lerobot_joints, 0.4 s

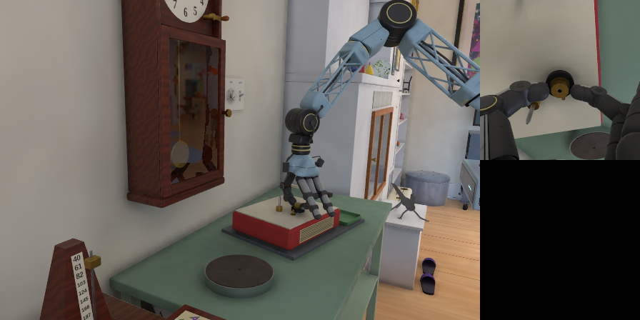R joints 12 44 41 110 138 -43 87, 649 203 849, 0 0 -100, -83 55 0, 29, tips 0 -27 157, 30 122 160, 0 25 160, -30 125 157. Torso joints 470. Camera 333 1314 1220, 42 -89 -19, -90 -43 2
{"j1.pos": 12.1, "j2.pos": 44.3, "j3.pos": 41.0, "j4.pos": 109.7, "j5.pos": 137.6, "j6.pos": -42.7, "j7.pos": 87.3, "grip.pos": 19, "thumb_x.pos": 0.0, "thumb_y.pos": -27.2, "thumb_z.pos": 157.2, "index_x.pos": 30.3, "index_y.pos": 121.6, "index_z.pos": 159.7, "middle_x.pos": 0.0, "middle_y.pos": 24.9, "middle_z.pos": 159.7, "ring_x.pos": -30.3, "ring_y.pos": 124.6, "ring_z.pos": 157.1, "t1.pos": 470.3}

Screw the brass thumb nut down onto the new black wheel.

{"j1.pos": 15.0, "j2.pos": 46.2, "j3.pos": 45.1, "j4.pos": 109.7, "j5.pos": 133.6, "j6.pos": -44.6, "j7.pos": 71.4, "grip.pos": 12, "thumb_x.pos": 0.0, "thumb_y.pos": -23.9, "thumb_z.pos": 157.3, "index_x.pos": 30.3, "index_y.pos": 124.9, "index_z.pos": 156.6, "middle_x.pos": 0.0, "middle_y.pos": 18.6, "middle_z.pos": 159.7, "ring_x.pos": -30.3, "ring_y.pos": 123.9, "ring_z.pos": 157.5, "t1.pos": 470.3}
